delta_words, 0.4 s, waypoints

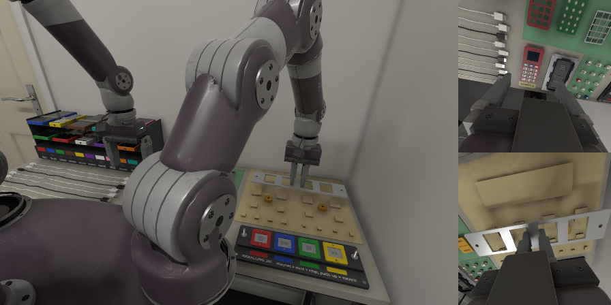R 213 368 562, 0 100 1, 96 0 -29, 19. L -268 294 531, 0 100 0, 98 0 -22, 94. Base. Camera 438, 0 44 90, 100 -1 0

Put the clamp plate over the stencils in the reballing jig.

R left 38 up 1 near 152 ccw 2 close 8 L right 0 tipaway 0 B500500500
